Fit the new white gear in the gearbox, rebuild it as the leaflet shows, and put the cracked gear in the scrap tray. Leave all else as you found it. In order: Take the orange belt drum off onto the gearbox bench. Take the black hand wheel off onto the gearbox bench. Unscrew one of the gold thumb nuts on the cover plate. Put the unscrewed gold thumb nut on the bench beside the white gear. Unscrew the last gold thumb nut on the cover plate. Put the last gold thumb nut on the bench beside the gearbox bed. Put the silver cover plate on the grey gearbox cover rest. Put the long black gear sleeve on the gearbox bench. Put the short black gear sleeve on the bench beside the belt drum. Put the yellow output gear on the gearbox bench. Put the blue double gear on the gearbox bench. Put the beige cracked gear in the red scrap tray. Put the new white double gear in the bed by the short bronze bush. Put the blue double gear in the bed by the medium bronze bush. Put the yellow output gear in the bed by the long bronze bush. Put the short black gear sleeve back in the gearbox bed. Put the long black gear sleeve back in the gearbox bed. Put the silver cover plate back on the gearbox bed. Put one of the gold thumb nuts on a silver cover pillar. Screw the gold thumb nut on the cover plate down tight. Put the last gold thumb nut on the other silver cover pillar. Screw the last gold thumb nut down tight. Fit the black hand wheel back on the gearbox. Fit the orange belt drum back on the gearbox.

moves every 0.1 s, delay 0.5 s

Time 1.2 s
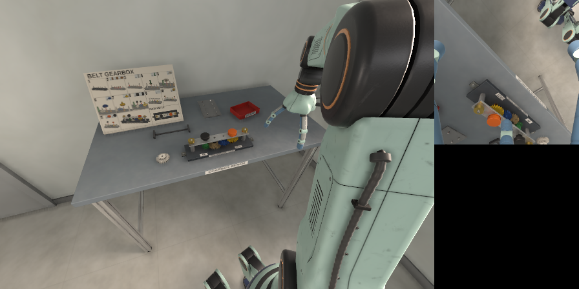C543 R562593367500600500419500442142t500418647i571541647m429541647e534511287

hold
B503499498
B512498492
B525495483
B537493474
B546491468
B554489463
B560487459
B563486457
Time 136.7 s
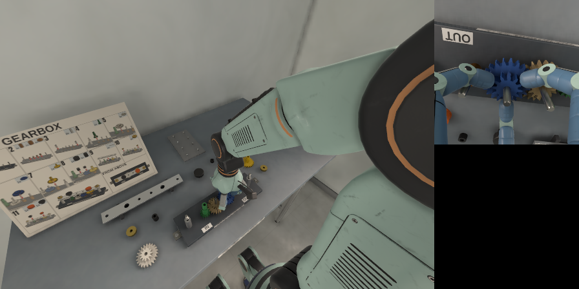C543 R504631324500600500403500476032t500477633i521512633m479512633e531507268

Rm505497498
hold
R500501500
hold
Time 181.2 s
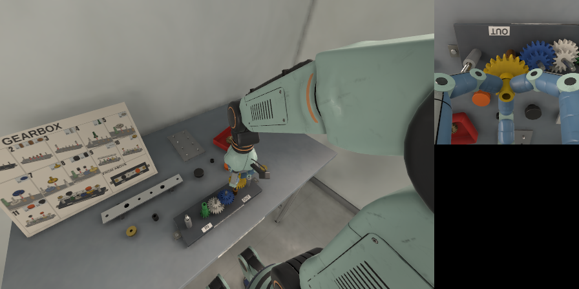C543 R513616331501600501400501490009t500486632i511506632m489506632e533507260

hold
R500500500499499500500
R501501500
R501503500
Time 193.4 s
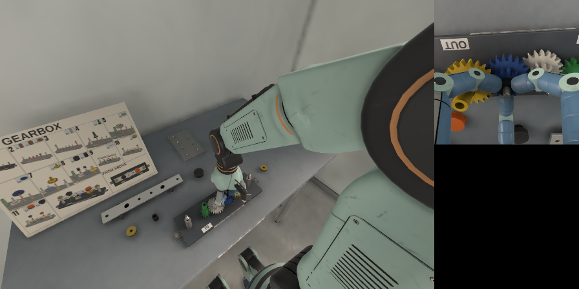C543 R504629324501600498400501497013t500485632i513507632m488507632e532507268

Ri502501501
hold
hold
R500497500
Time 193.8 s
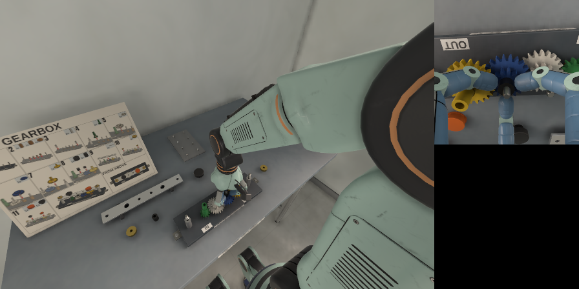C543 R504629324501600498400501497024t500479632i517510632m483509632e532507268

R500492500
R500486500
R500481500
R496479499
R490481497
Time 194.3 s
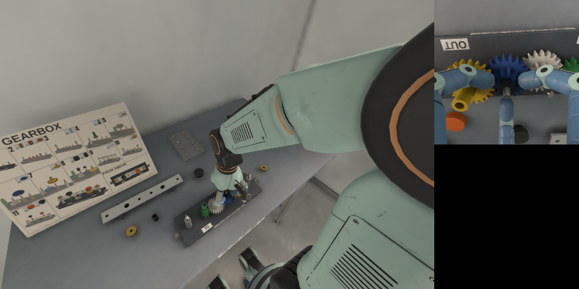C543 R504629324501600498400501497030t500477632i520512633m480511632e532507268

R478486494500499500500
R466493491500498500500
R457498489500497501500
R452503488500497501500
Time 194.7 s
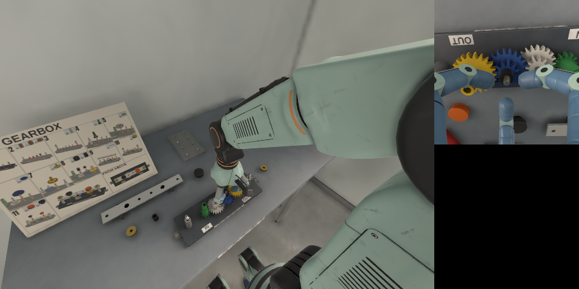C543 R504622324501600498400501497030t500477632i520512633m480511632e534507264

R452506488500498501500
R452509487500498501500
R452511487500498501500
R453513488500498502500
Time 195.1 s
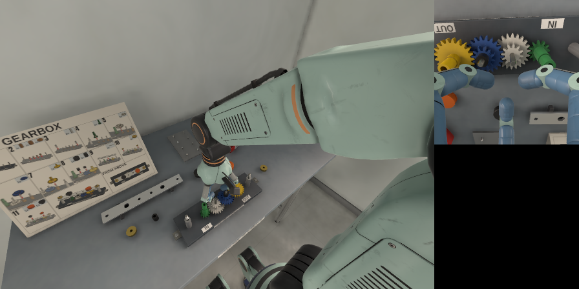C543 R492617321502600499400502495030t500477632i520512633m480511632e536507263

R454516488500498502500
R456519488499498501500
R462520490499498501500
R469520493500498501500
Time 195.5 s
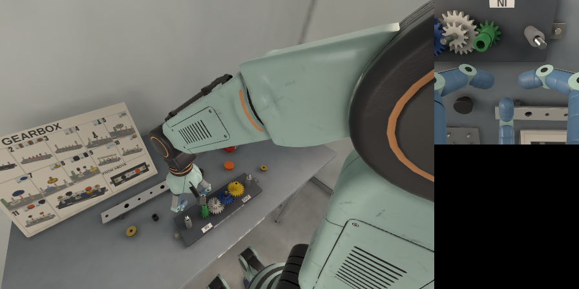C543 R472619316502600500400502492030t500477632i520512633m480511632e530508272

R480517495
R490514497
R497510499
R499505500500499501500
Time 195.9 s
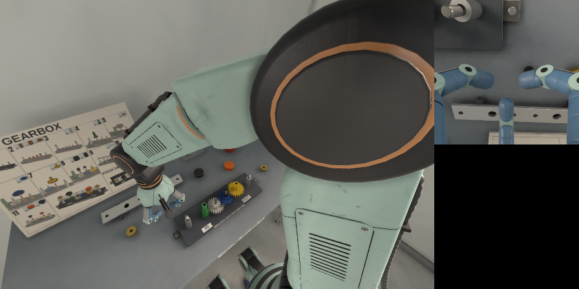C543 R452626312501600500401501489030t500477632i520512633m480511632e517512280

hold
hold
hold
R501505500
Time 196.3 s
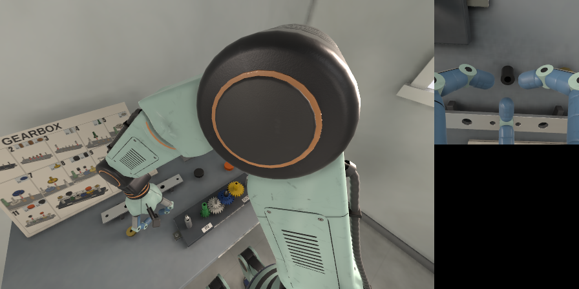C543 R445633310501600500401501487030t500477632i520512633m480511632e507516283

R501511500
R500512500
R499509500
R500505500
R500502500
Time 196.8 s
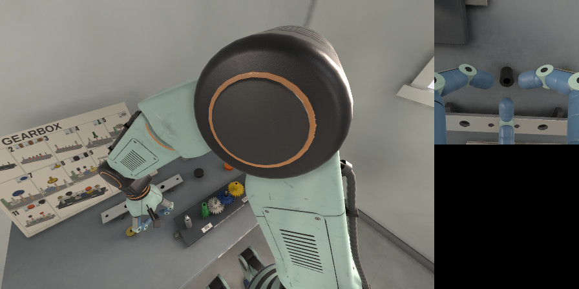C543 R445634310500600500401500486030t500477632i520512633m480511632e507516284

hold
Rt500506501i496497500m504498501
hold
Rt500505500i495497500m504498500
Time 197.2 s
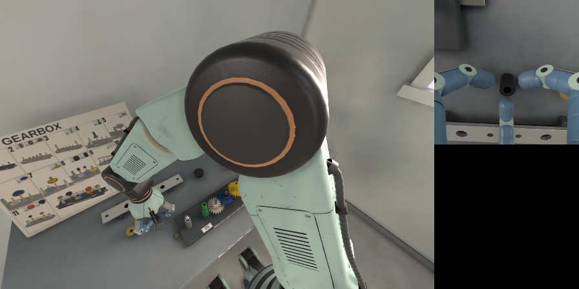C543 R445638310500600500401500486030t500477632i520512633m480511632e505518285

R500501500t500504500i495498500m505497500
Rt500504500i495498500m505497500
R500500500500501500500i495497500m505497500
Rt500499499i499499499m501499499
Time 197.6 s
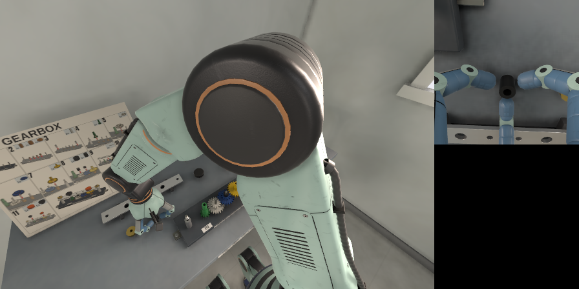C543 R445639310500600500401500486025t500480633i518510633m482511633e504518285

Rt500501498i497498497m503498497
Rt500504497i494497495m506497495
Rt500506497i493496495m507496495
Rt500505497
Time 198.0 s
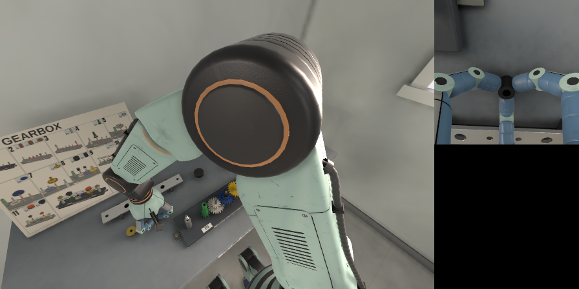C543 R445639310500600500401500487014t500485633i513508633m486508633e504518285

hold
hold
hold
R500498500t500504498
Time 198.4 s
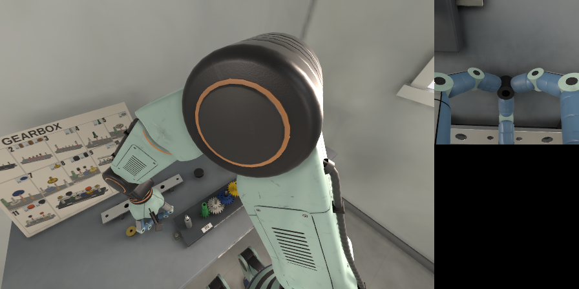C543 R445639310500600500401500487013t500485632i512507632m487507632e504518285

R501494500
R507485501
R515477502
R527472505
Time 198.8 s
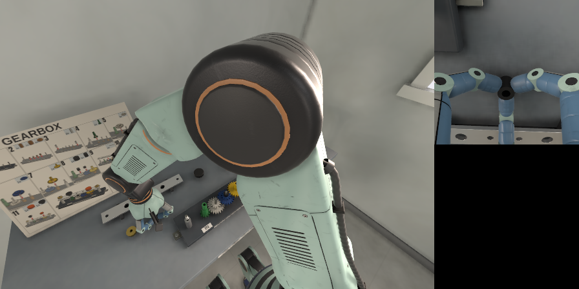C543 R445639310500600500401500487012t500485632i512507632m488507632e504518285

R538471507
R545473508
R548477508
R550480509
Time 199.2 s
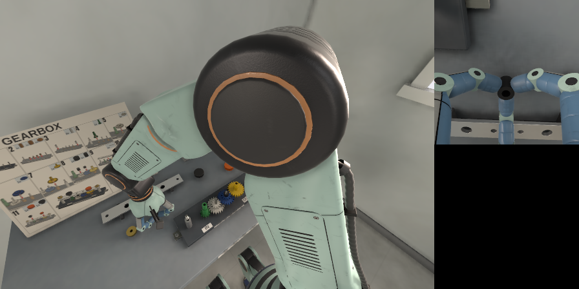C543 R447634310500600500401500487012t500485632i512507632m488507632e507516284

R550483509
R549487509
R547492508
R538501506
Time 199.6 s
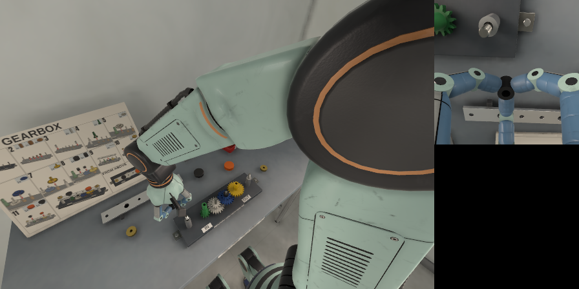C543 R463623313499600500401499487012t500485632i512507632m488507632e522510277

R528508505
R515512504
R506512501
R501508500
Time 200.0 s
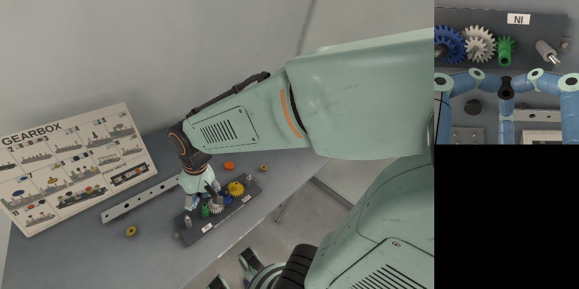C543 R485616316499600500401499487012t500485632i512507632m488507632e536507266

hold
hold
hold
hold
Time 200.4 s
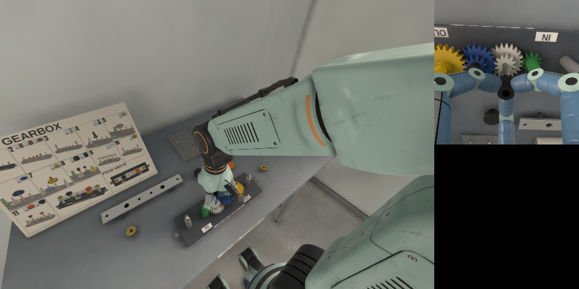C543 R495619318499600500401499487012t500485632i512507632m488507632e538507260

R499501501
R499502501500499500500
R500504500
R500505500
R500505500
R500505500
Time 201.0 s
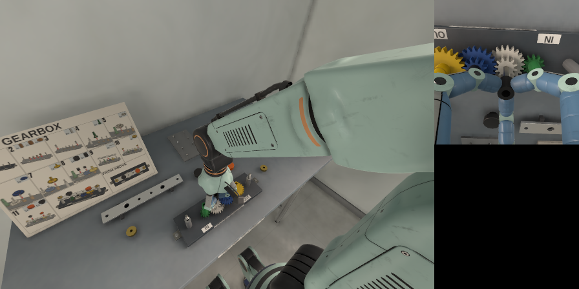C543 R495621317500600500401500487012t500485632i512507632m488507632e537507261

R500505500
R500505500
R500505500
R500505500
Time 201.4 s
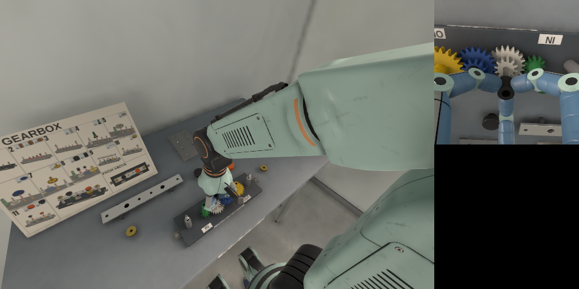C543 R495622318500600500401500486012t500485632i512507632m488507632e537507263

R500505500
R500506500i495495496
R500506500
R500505500
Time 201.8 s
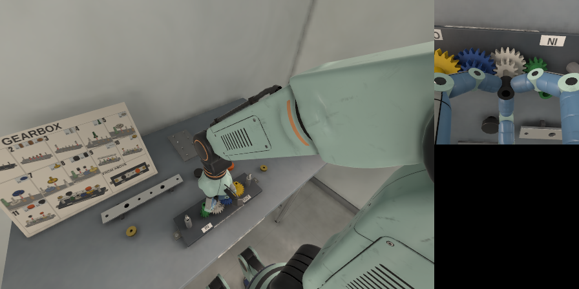C543 R495624318500600500401500486012t500485632i512507632m488507632e536507264

R500505500
R500505500t500503498i496497497m503498498
R500505500
R500504500
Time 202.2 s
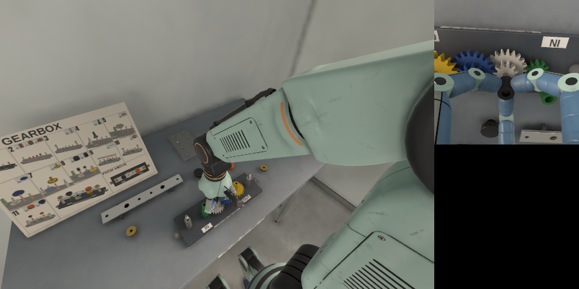C543 R495627318500600500401500486012t500485632i512507632m488507632e534507265

hold
hold
hold
Rt500501499i498499499m502499499
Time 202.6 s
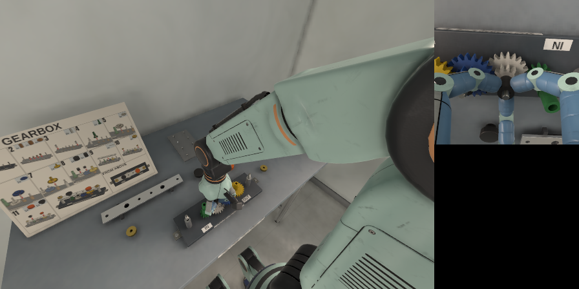C543 R495629318500600500401500486012t500485632i512506632m488507632e533507267

R500500500t500501500i499500500m501500500
Rt500498500i502501500m498501500
Rt500496500i504502500m496502500
Rt500492500i507504500m493504500
Rt500494500
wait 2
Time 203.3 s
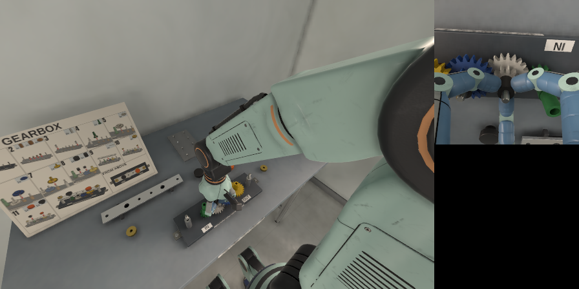C543 R495630318500600500401500486014t500484632i513507632m487507632e533507267

hold
hold
R500497500
R500492500
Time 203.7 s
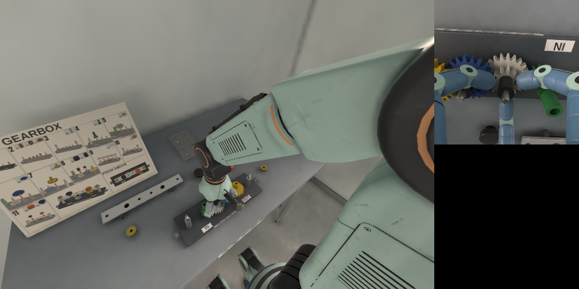C543 R495630318500600500401500486028t500477632i519510632m481511632e533507268

R500486500
R500481500
R500481500
R500485500
R500492500
R500497500
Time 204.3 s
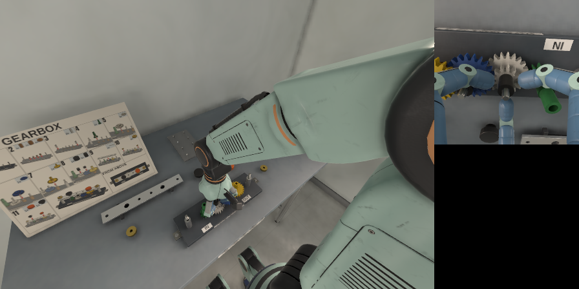C543 R495628318500600500401500486030t500476632i520511632m480511632e534507266

hold
hold
Rt500500501
Rt500494506i506504506m494504506
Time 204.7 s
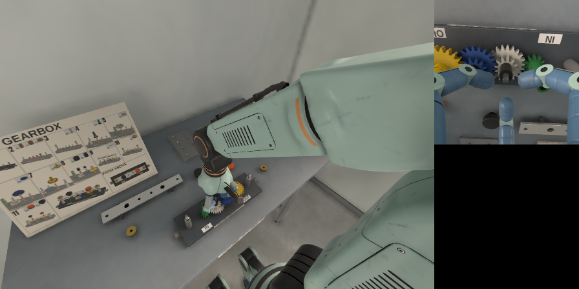C543 R495621318500600500401500486030t500476632i520511632m480511632e537507262

Rt500477514i521513515m479513515
Rt500461515i536521515m464521515
Rt500454508i542524507m459524507
Rt500465500i531518499m469517499
Rt500481497m484509497
hold
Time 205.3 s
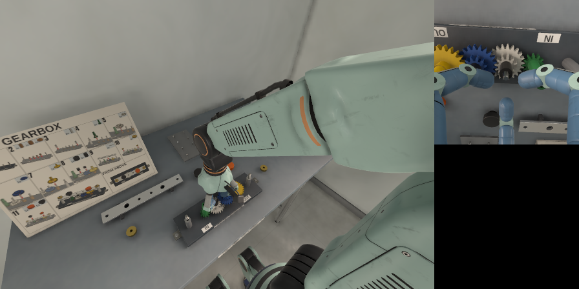C543 R495620318500600500401500486033t500475634i521512634m478512634e538507261

hold
hold
R500491500t500506500i494497500m505497500
R499483500500501500500t500513500i489494500m511494500
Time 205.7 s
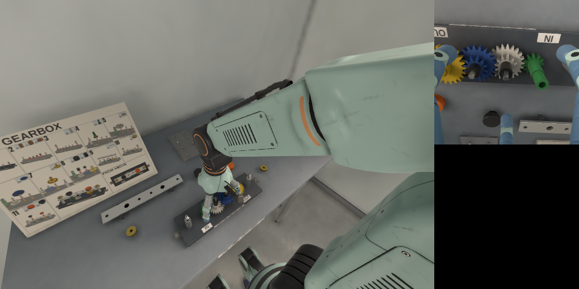C543 R495620318500600500401500486134t500425649i565538648m435538648e537507261

R492482501500507500500t500512500i489494500m510494500
R484485503500513500500t500509500i490494500m509495500
R474490505500516500500t500506500i490494500m510495500
R467496506500517500500t500505500i490494500m510494500
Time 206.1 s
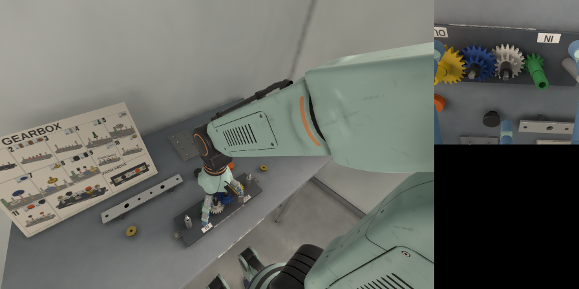C543 R495620318500600500401500486142t500418646i571541646m430541647e538507261

R462501507499518500500t500505500i490494500m510494500
R459504508499518501500t500506500i490494500m510494500
R457506508500518501500t500508500i490494500m510494500
R457508507500518500500t500509500i495497500m509495500
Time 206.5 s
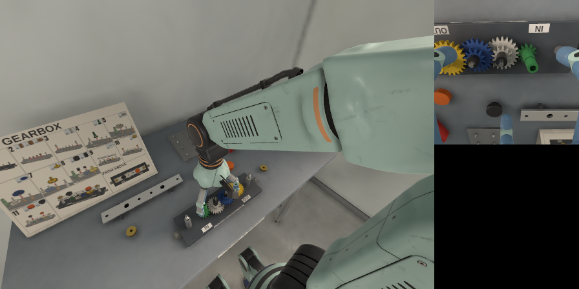C543 R491613318500600500400500496119t500432647i558534647m441534647e539507260

R457509507500518501500t500509500i496498500m504498500
R456511508500518501500t500509500i496498500m503498500
R456513508500519501500t500509500
R457515508500519501500t500501499i496497499m505497499
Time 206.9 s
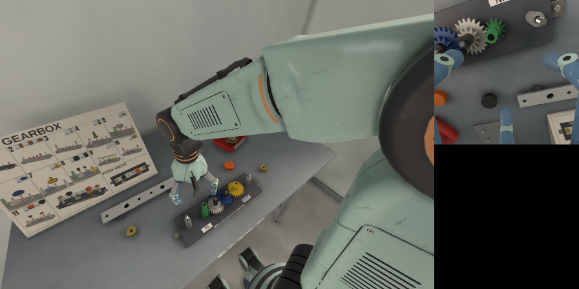C543 R476613322501600499403501523095t500439647i546526647m454527647e531508271

R459516507501518501500t500505499i491495498m509495498
R462518507501517501500t500502500i498499500m502499500
R466519506500517501500i503502501m497502501
R473520506500516501500
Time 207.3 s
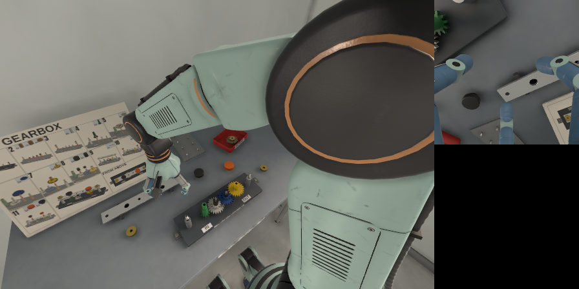C543 R457616325501600499413501549077t500451647i539523647m461523647e518512281

R483517504500512501500
R491513502500508501500
R497507500
R500502500501501501500
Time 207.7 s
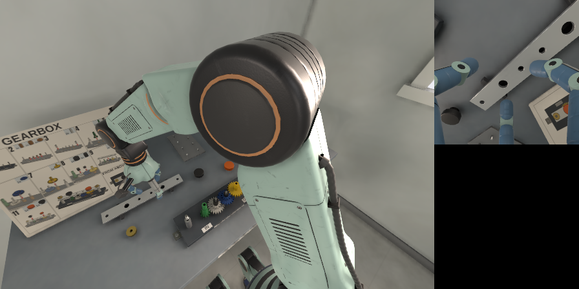C543 R439623329501600500429501571063t500456646i533519645m467519646e504519289

hold
R500500500500500500500
R500500500
R500501500
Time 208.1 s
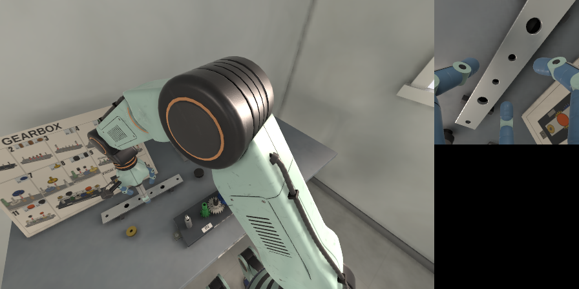C543 R431631330501600499444501583070t500456647i537522647m463521647e496525293

R500505500
R500509500
R500510500
R500509500t500505500i496497500m505497500
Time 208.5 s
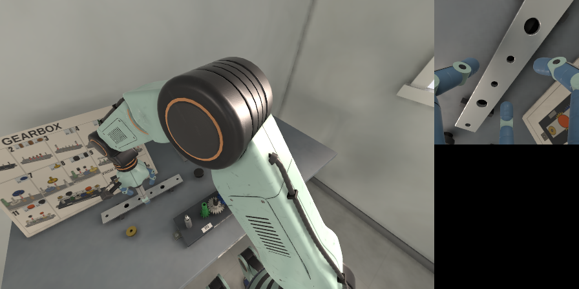C543 R430631330500600500445500583070t500456647i537522647m463521647e496525293

R500505500
R500502501t500505500i496497500m505497500
R499500501t500505500i495498500m505497500
Rt500505500i495498500m505497500
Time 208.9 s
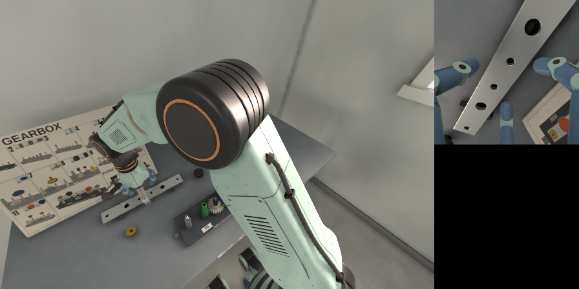C543 R430633330500600500445500583070t500456647i537522647m463521647e495526293

Rt500505500i495497500m505497500
Rt500500499i495497500m501499500
Ri495497500
Ri495496499
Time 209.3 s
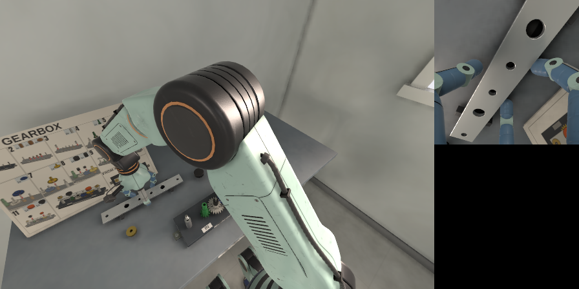C543 R430636331500600500445500583061t500461647i534519647m467519647e494526294

Ri495496499
Rt500499500i498498499
Rt500503500i497497499m506496498
Rt500508498i493495497m510494496
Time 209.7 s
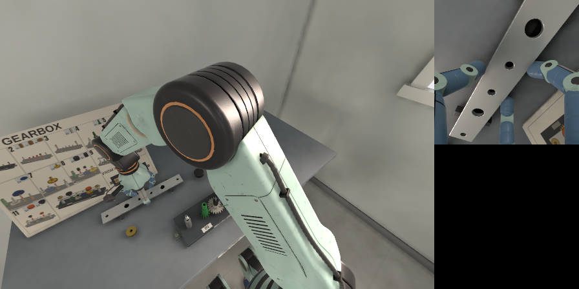C543 R430636331500600500444500583053t500464647i529518647m471518647e494527294

Rt500510498i490493496m512493496
Rt500510498m507494498
Rt500511498i494493498
Ri497493499m502493499
Rt500510497i498492498
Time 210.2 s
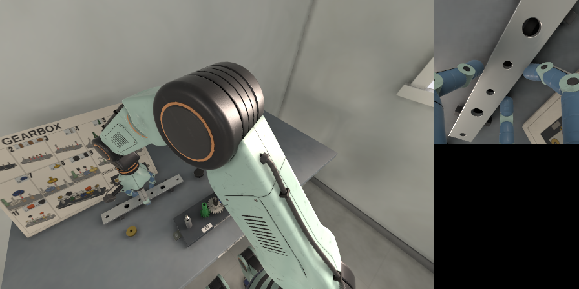C543 R430636331500600500445500583050t500462646i525516647m472516647e494527294

R500499501
R500495500i498491498m502492498
R502488500
R509481499i499492498m501492498
R518477498
R531475497
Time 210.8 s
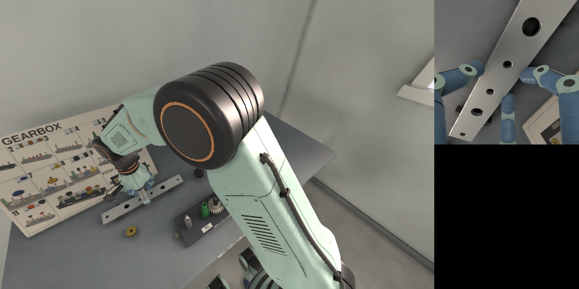C543 R430636331500600500444500583042t500463647i520515646m479515645e494527294

R543476496m500493499
R549479496
R550482495i500492499m499493499
R551485495499499499500
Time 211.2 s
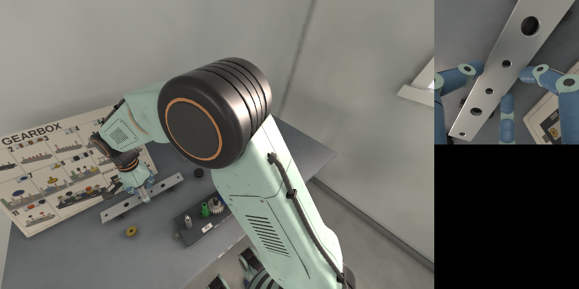C543 R432631331500600500445500583042t500462646i520513645m478513645e497524293

R551486496
R552488496
R552489495
R551491495
